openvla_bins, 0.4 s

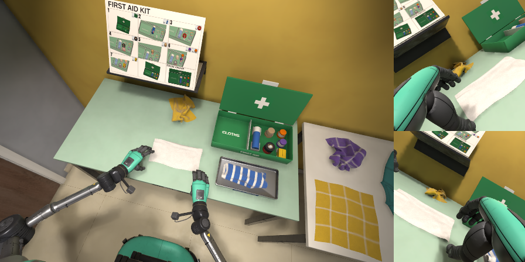R -15 234 936, -15 -16 98, 15 -98 -14, 54, tips 15 12 124, 21 81 125, 4 81 125, -13 82 121, -28 84 109. L -245 142 969, 32 11 94, -44 90 4, 81, tips 15 1 125, 21 -95 126, 4 -94 126, -13 -95 122, -27 -94 107. Base. Camera 1019, 5 -48 -87

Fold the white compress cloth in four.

119 143 114 136 145 124 143 128 128 128 128 128 128 128 128 128 128 128 128 128 128 128 147 118 128 116 117 166 255 128 132 127 128 124 127 128 124 127 128 124 128 128 124 127 128 128 128
